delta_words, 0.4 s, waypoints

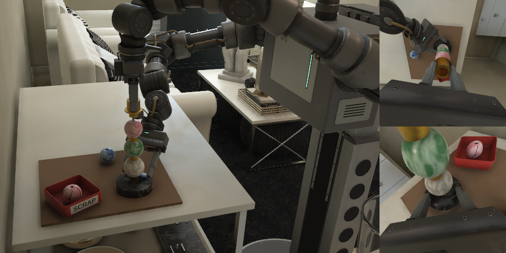R -119 633 1024, -23 64 -73, -96 0 30, 62. L -125 421 1003, 0 100 0, 16 0 -99, 33. Base. Camera 1483, 2 43 90, 100 -4 0

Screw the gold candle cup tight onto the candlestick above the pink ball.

R down 4 tipaway 1 open 1 L left 2 down 12 near 2 tipaway 0 close 11 B500500500
